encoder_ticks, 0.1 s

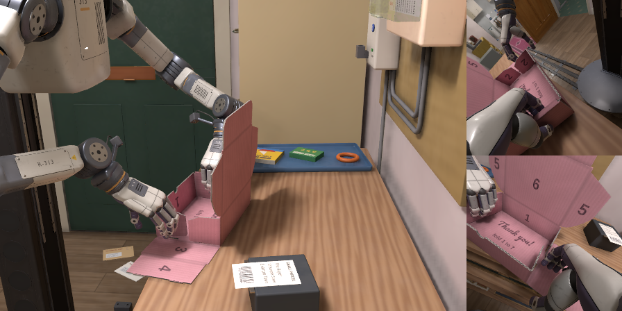R joints -18 48 -48 131 -18 -55 81, 275 -131 818, 1 28 -96, 100 -5 -1, 59, tips 15 10 125, 21 83 125, 4 84 125, -12 84 122, -28 86 109. L joints 31 42 -64 101 76 -63 -64, 378 117 805, 3 6 -100, 29 96 7, 3, tips 17 -37 124, 21 -55 124, 5 -55 123, -12 -54 120, -27 -56 109. Torso joints 796. Base. Camera 565 -1086 1331, -10 94 -34, 99 10 -2
1847,2591,1498,3535,1848,1418,2967,59,15,10,125,21,83,125,4,84,125,-12,84,122,-28,86,109,2397,2524,1325,3195,2908,1332,1317,3,17,-37,124,21,-55,124,5,-55,123,-12,-54,120,-27,-56,109,796,0,0,2048

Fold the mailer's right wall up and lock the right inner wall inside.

1716,2704,1595,3524,1761,1600,3139,60,15,10,125,21,84,125,4,85,125,-12,85,122,-28,86,109,2394,2523,1324,3187,2910,1336,1311,0,19,-67,110,19,-34,112,5,-48,119,-11,-50,118,-27,-56,109,795,0,0,2048
